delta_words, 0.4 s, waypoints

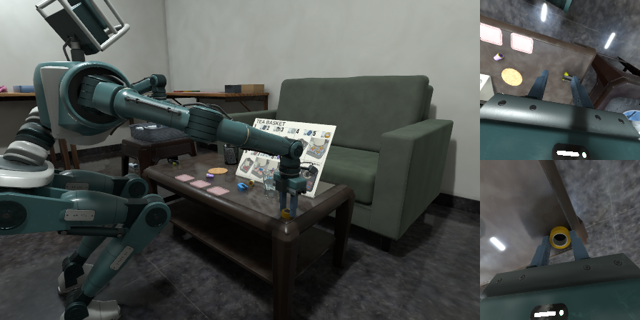R 156 394 812, 0 100 0, 52 0 -85, 37. L -385 179 1312, 0 100 0, -75 0 66, 45. Base. Camera 817, 0 26 96, 100 1 0

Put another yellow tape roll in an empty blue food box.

R left 50 up 50 away 20 tipaway 0 close 2 L away 1 cw 20 open 6 B500500500
